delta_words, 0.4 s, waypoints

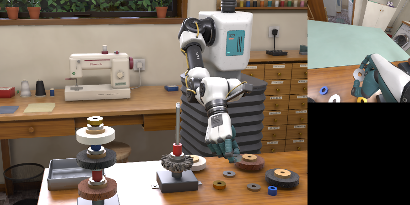R 229 438 1036, 38 91 -13, -34 0 -94, 21, tips 17 22 107, 17 71 108, 6 45 63, -10 42 56, -22 41 51. Base. Camera 551, 0 25 97, 100 0 0

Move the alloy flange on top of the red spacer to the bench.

R right 1 down 90 away 1 cw 2 close 14t500512496i502487495m500500500r500500500l501500500 B500500500
